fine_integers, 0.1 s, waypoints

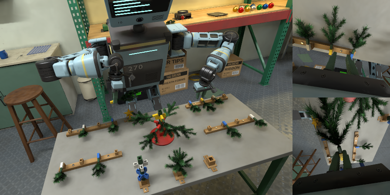R 356 -218 278, 5 -23 -97, 99 17 1, 11. L 273 335 110, -25 0 -97, 0 -100 0, 30. Base. Camera 1113 -186 769, -82 15 -56, 24 97 -9
35576,-21807,27770,19075,22525,-2148,1082,27322,33481,11011,-31141,-14,3922,2983,0,0,0

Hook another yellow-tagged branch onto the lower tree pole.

35821,-13737,28238,12852,26426,-1266,0,24549,37635,8208,-31103,-5,4097,2983,-6,11,0
